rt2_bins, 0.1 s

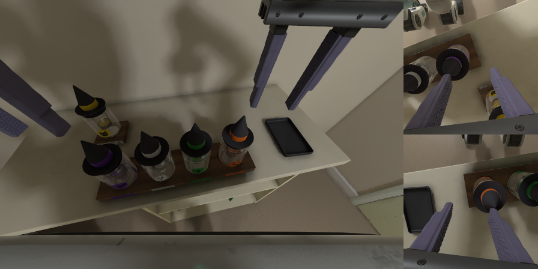R 354 -137 1145, 0 0 -100, 10 100 0, 59. L 287 266 1145, 0 -1 -100, 0 100 -1, 64. Base. Head 0 52. Camera 145 0 1307, 61 0 -79, 0 -100 0

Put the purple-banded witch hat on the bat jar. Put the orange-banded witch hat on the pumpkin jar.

0 128 114 128 128 129 128 74 128 142 128 128 128 128 70 128 128 128 128 128
